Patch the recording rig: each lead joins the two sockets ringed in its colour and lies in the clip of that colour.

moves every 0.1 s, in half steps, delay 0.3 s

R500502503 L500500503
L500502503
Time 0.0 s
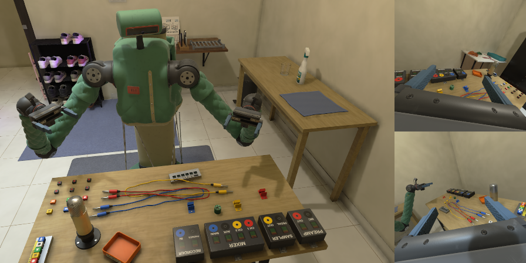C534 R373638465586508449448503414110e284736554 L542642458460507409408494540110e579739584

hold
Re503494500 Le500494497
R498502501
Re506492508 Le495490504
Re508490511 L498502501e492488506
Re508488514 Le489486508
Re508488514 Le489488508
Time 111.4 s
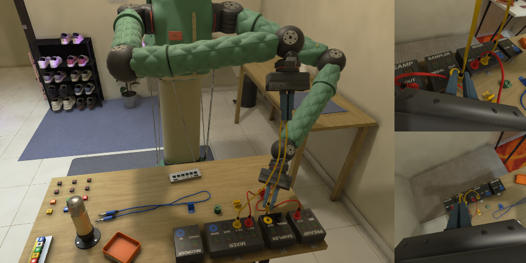C534 R563598405499585447400500502003e441574459 L563683401465560428410501544013e650597534

R496496491 L493502468e470484457
R496496491 L494508472
L496508488
hold
L496500505
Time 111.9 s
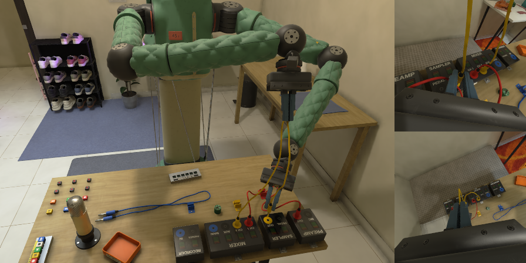C534 R563597402499585447400500502003e442573459 L562681394464559427410500544013e646594529

hold
hold
L496502501
R497502500 L496502501
R497500500
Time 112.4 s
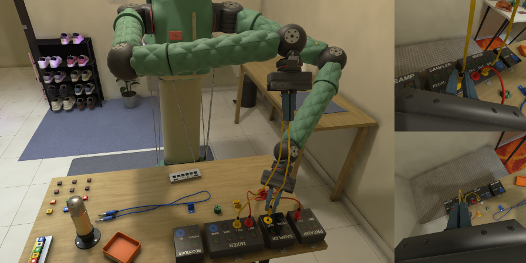C534 R563596402499585447400500502003e442573459 L562681393465559427410500544013e646595528

R497500502 L495502504
hold
hold
hold
R497508502 L498506504496500501500
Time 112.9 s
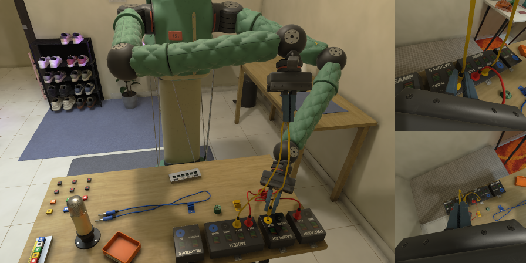C534 R563596402499585447400500502003e442573459 L561681393465559427410500544013e646595528

R497518502 L502512506492500503500e497546512
R497522502 L504516505492500503500e495550514
R498520501 L501516504e490530500
R497512502 L497510502e488512491
hold
hold
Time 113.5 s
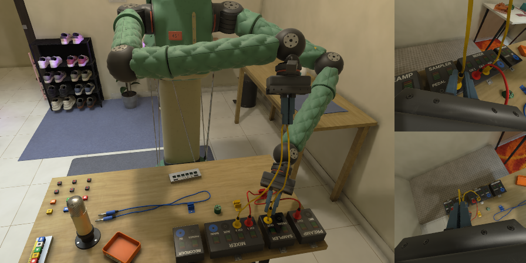C534 R563600402499585447400500502003e441575459 L562683393464555425410500544013e647604532

hold
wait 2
L500500503
R500498503
hold
L498500504
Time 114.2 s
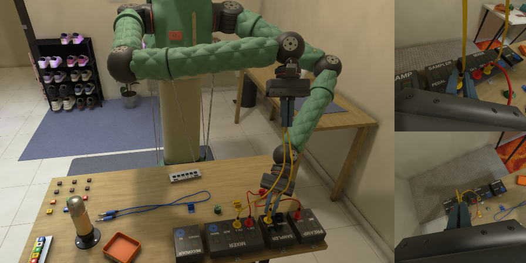C534 R563601402499585447400500502003e441575459 L562684393464555425410500544013e647605533

hold
hold
R497506502 L498512504
R497514502 L498524504
R497518502 L498530504e484526492
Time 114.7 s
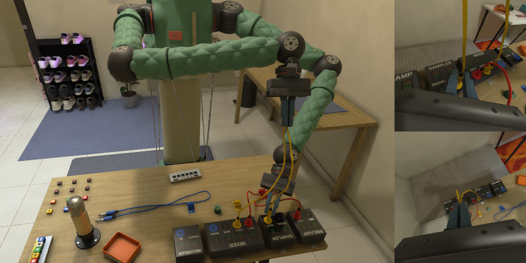C534 R563601402499585447400500502003e442575460 L562684394463555425410500544013e647605533

R497518502 L498532504e483526490
R497516502 L498536504e482524489
R498516501 L498536504e480522487
L498530504e484512485
R498506501 L498528504e486502481
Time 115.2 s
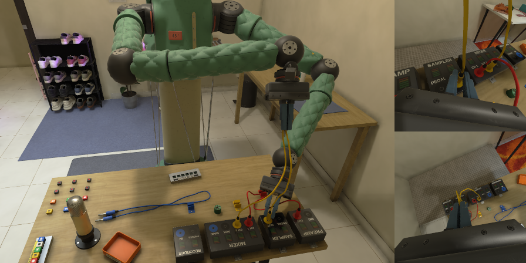C534 R563605402499585447400500502003e441577460 L562689394463554424410500544013e645612534

L498518504e490496483
L498508504e493494488
L498506504e493492488
Le491492484
hold
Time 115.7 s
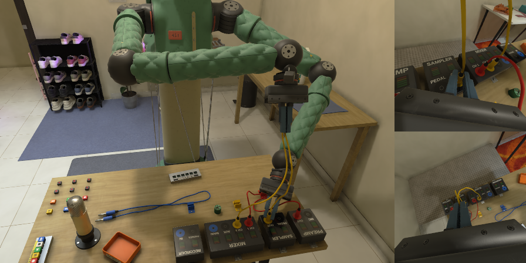C534 R563607402499585447400500502003e442578460 L562690393463554424410500544013e645614535

hold
hold
hold
L498504504502500499510
L500500507
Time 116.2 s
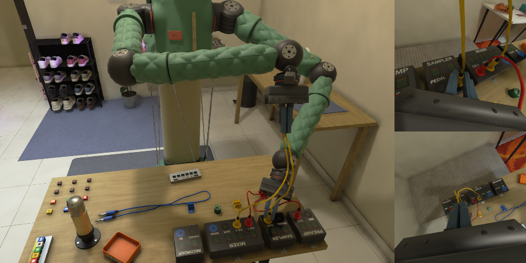C534 R563606402499585447400500502003e441578460 L562690393463554424410500544013e645614535

L509490526
L518474547
L523464558502500499500
R494502509 L520456557503500498500
R476520535500496500500 L521446554506500495500e534432515
R457540562500490500500 L520442553509500496500
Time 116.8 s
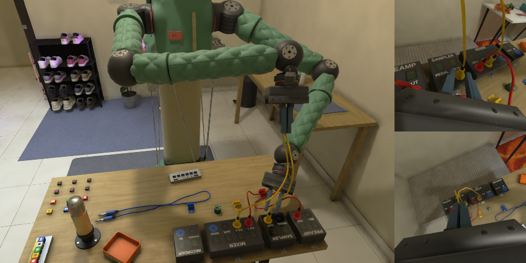C534 R563606402499585447400500502003e441578460 L567685401464555425410500544023e651611543

R448548574497490500500 L518440554509500496500
R446548578497490500500 L516442561509502496497
R450552580498490501500 L513452570512502496500
R452550576500490500500 L506466575512500496492e522450526
R451558572500490500500 L499480578509500496500
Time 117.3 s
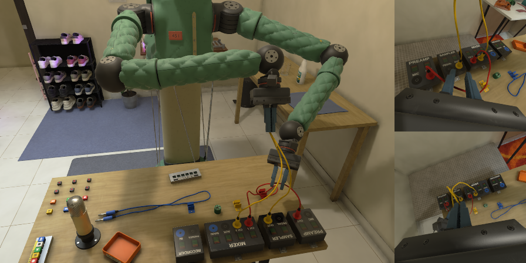C534 R553616417503584445400500495003e426586459 L573669416466562429410501544023e662595553

R448564564498488501500 L489492578509500496495
R450570557500482500500 L482506579509500496500
R454570549503474500500 L476514575509502496500e508494517
R460572540503468500500 L472524559509502496500
R462578536503466500500 L466530545508500497497
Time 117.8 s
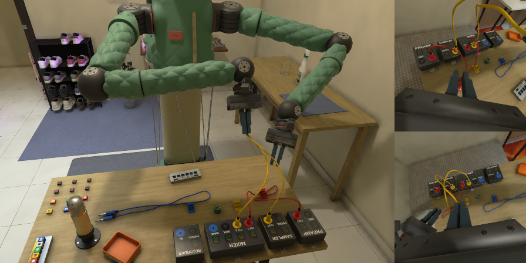C534 R540632436510583445402500482003e409596462 L572664437469569435410500543010e668588564

R464582529504466502500 L461538532508500497500
R464584525504464502500 L461540522508500497495
R464590525504464502500e441524522 L459542518506500498500
R466586521504464502500 L463536518505500496500
R471578512504464502500 L475522514
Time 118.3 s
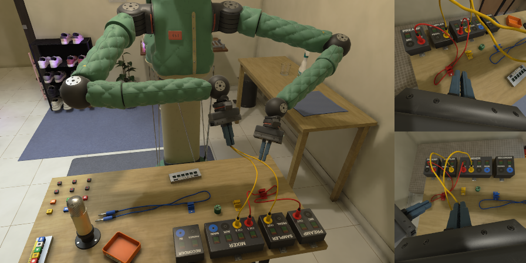C534 R530653444525585453412499452003e391606467 L563673448471575441410500544000e667592563

R477572502503464500500
R486556495501464502500
R492540493500464500500e488490501
R497530490500466500500e492480496
R496530488500464500500
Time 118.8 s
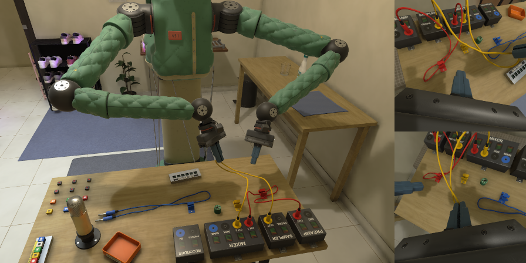C534 R524673446537587466433500425003e379610472 L558678451472577442410500544000e665596560

R499530486500464500500
R501530484500464500500
R501530484500464500500
R500530483500464500500
R501526482500464500500
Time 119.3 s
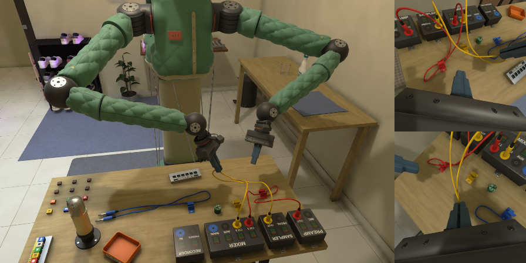C534 R524682442546587481462500407003e377606472 L558678451472577442410500544000e665596560

R503522478500466500500
R506522475500466500500
R508522474500468500500e534502489
R512518469498472501500
R514514465500474503500
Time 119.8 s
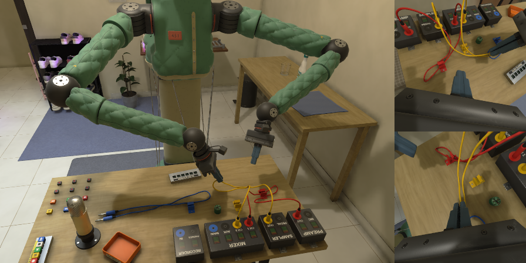C534 R525689436550587497494500400003e381605470 L558678451472577442410500544000e665595560

R516512465500476503500
R518512464500478503500
R518510464498478501500
R515506466497478502500
R508504481498486501500
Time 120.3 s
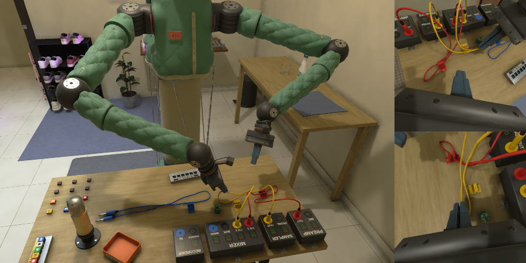C534 R530693426547588510519501402003e392607467 L558678451472577442410500544000e665596560

hold
hold
hold
R497488500498502501500
R500474497498506501500
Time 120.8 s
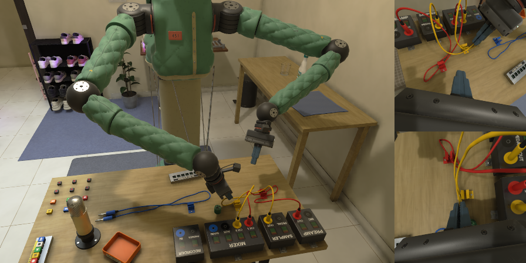C534 R532694422545588514529500404003e398608467 L558677451472577442410500544000e665596560

R502470493500508500500
R502474486500508500500
R504484475500510500500
R505496466500510500500
R505504466500512500500
